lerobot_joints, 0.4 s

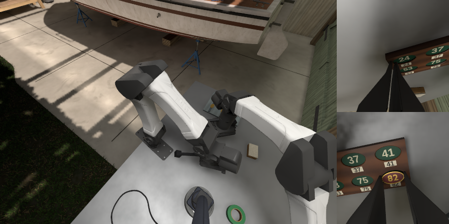R joints 61 45 64 71 90 97, 249 124 23, -1 0 -100, 60 80 -1, 31. L joints 80 -10 138 31 108 9, 150 62 24, 37 -28 -89, 88 43 23, 4. Camera -106 50 636, 43 40 -81, 68 -73 0
{"right_j1.pos": 60.5, "right_j2.pos": 45.3, "right_j3.pos": 63.8, "right_j4.pos": 71.4, "right_j5.pos": 89.8, "right_j6.pos": 97.5, "right_grip.pos": 41, "left_j1.pos": 79.7, "left_j2.pos": -10.0, "left_j3.pos": 138.0, "left_j4.pos": 30.7, "left_j5.pos": 108.1, "left_j6.pos": 9.5, "left_grip.pos": 5}

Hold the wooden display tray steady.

{"right_j1.pos": 60.5, "right_j2.pos": 45.3, "right_j3.pos": 63.8, "right_j4.pos": 71.4, "right_j5.pos": 89.8, "right_j6.pos": 97.5, "right_grip.pos": 49, "left_j1.pos": 79.7, "left_j2.pos": -10.0, "left_j3.pos": 138.0, "left_j4.pos": 30.7, "left_j5.pos": 108.1, "left_j6.pos": 9.5, "left_grip.pos": 5}
